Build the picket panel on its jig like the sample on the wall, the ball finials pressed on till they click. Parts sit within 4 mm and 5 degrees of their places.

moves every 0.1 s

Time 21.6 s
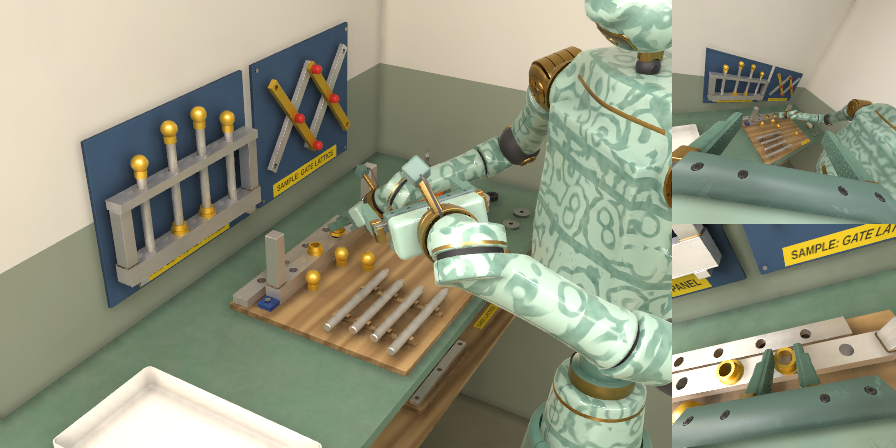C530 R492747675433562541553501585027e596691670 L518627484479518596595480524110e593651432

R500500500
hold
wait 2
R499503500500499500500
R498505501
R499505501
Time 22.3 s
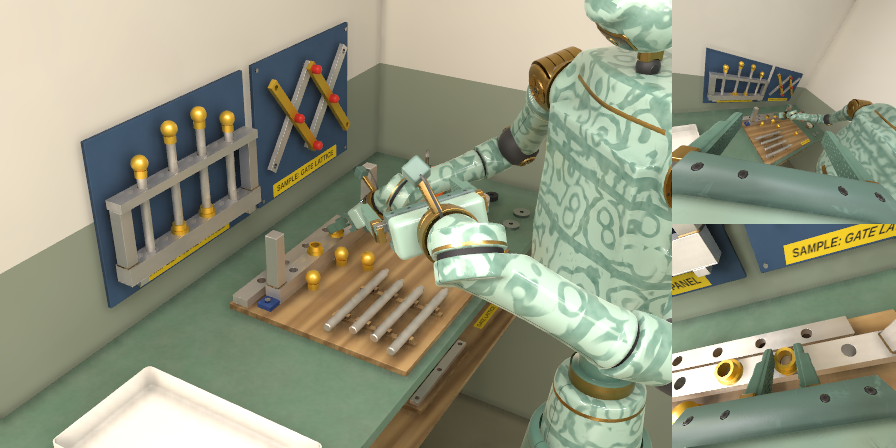C530 R491748675433562541553501585027e595691670 L518627484479518596595480524110e593651432

R500503500
R500502500
hold
hold
R501500500500500499525
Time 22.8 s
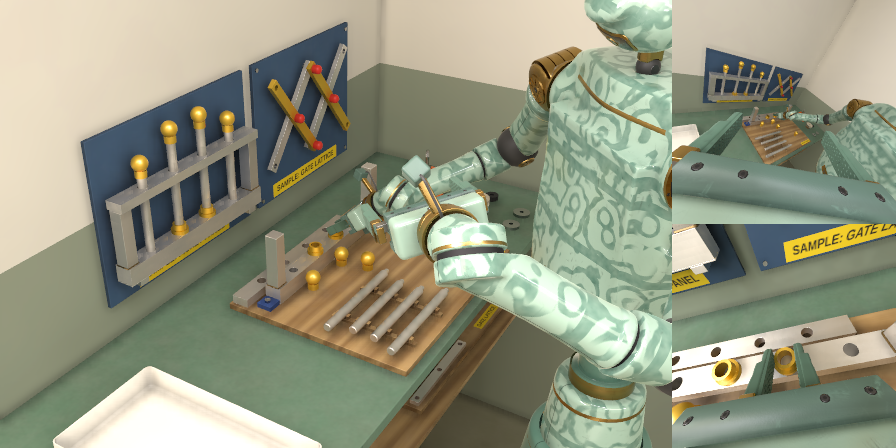C530 R491749675433562541552501585027e595692669 L518627484479518596595480524110e593651432

hold
hold
hold
R501498500
R504493497499500500500
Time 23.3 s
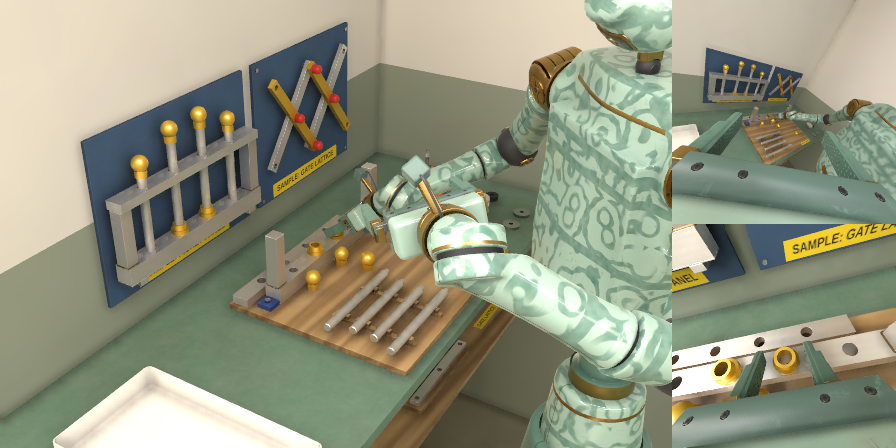C530 R491749675433562541552501585052e595691669 L518627484479518596595480524110e593651432

R509488494497502500500
R514487490492505499500
R517490486487508497500
R519495482482512495500
R521500480477515494500
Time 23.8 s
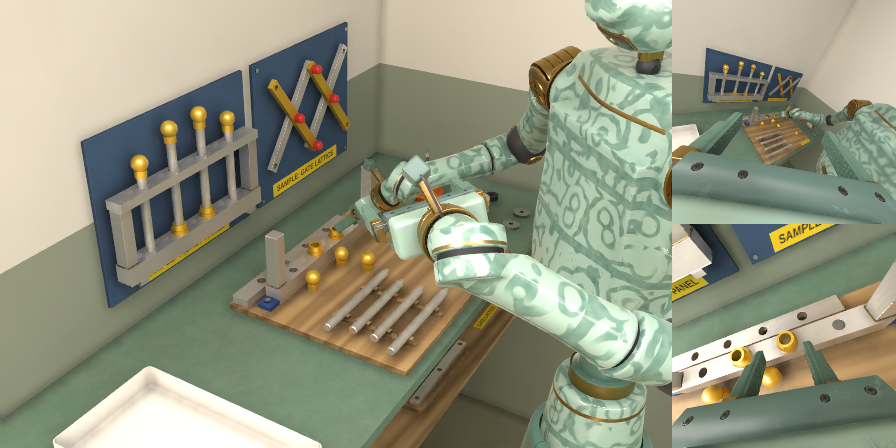C530 R499744669441573535563514577052e600691670 L518627484479518596595480524110e593651432

R522503478475517494500e510510487
R522503477474517494483e509511486
R520503476474517494500
R520503476474517494500
R519502475474517494500
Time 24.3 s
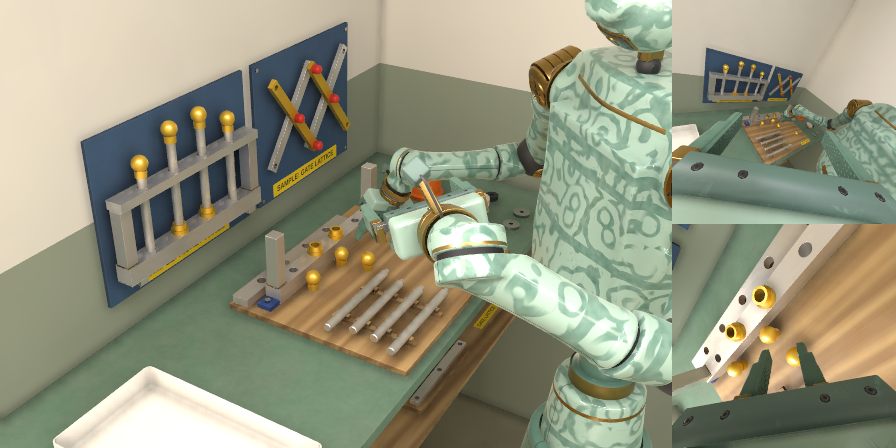C530 R511745656458590511585535540035e605696664 L518627484479518596595480524110e593651432

R519502474474516494500
R517502473474516494500
R516501473474517494500e508506490
R515501472474517494500e509506489
R513501472475516494500e510505489
